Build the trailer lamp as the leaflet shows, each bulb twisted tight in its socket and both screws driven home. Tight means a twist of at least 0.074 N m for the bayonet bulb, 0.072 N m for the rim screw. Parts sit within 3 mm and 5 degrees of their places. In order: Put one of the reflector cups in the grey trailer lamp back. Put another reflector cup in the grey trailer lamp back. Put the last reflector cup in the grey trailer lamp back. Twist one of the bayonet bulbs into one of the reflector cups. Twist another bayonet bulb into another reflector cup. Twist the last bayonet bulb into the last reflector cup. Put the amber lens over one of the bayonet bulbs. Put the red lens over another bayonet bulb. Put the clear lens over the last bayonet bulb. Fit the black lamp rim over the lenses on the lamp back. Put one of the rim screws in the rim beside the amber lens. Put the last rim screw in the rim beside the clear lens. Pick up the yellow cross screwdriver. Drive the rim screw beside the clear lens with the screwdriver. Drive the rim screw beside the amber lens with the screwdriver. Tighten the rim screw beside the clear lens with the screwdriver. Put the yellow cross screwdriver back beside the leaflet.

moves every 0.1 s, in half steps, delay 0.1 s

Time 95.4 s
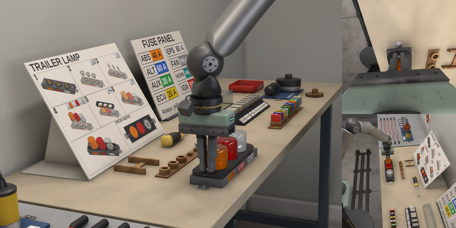C513 R520598533500600500410500545008e585478548

hold
hold
hold
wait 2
R500482500
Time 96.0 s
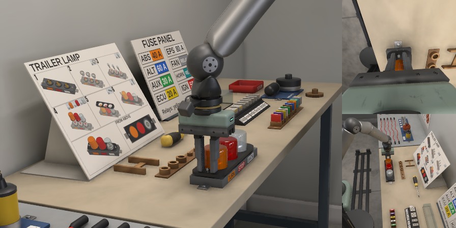C513 R520598534500600500411500545019e585478548

R500462502
R499436512
R497418528500500500511
R498428558
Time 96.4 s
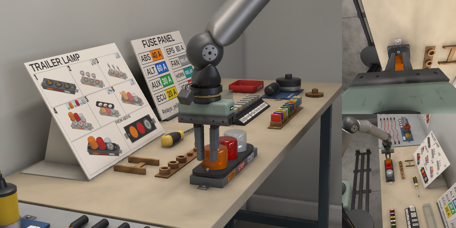C513 R520588535500600500410500545019e591473550

R497452584
R496482598
R495506602
R495522604e489510549
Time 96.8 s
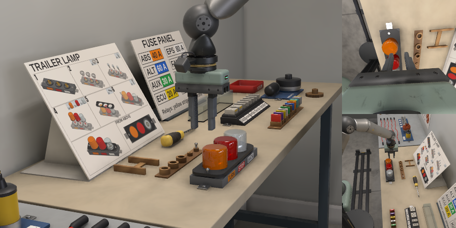C513 R519579554500600500410500545030e593470559

R495528602e485516551
R495532602
R495532600
R497530588
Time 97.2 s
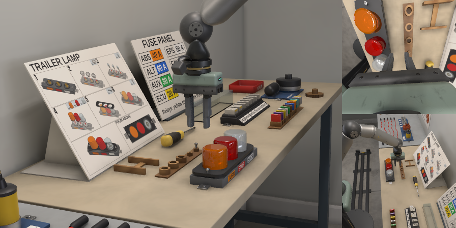C513 R518586577500600500410500545030e590474570

R498528572
R497524546
R499518526
R499508510
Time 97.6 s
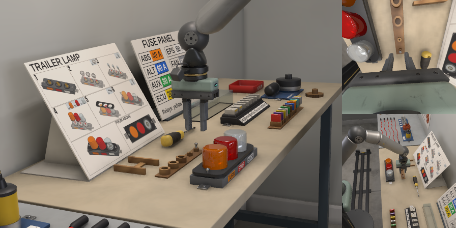C513 R517591591500600499410500545030e587478575

hold
hold
hold
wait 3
R500510500500500500490
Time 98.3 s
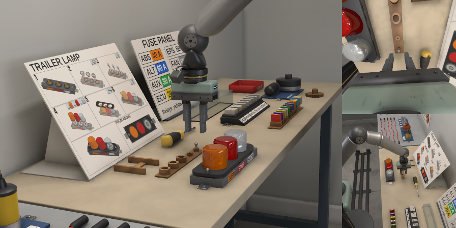C513 R517592592500600500410500545030e587478576

R500520500
R500532500
R500536500
R500530500
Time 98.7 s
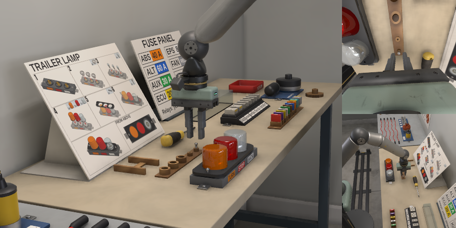C513 R517598592500600500410500545020e584481577

R500518500
hold
R502502500
R500500500500500500480
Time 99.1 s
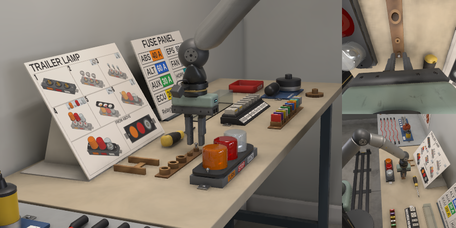C513 R517601592500600500410500545020e583482577

R500500500
hold
hold
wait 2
R500488500
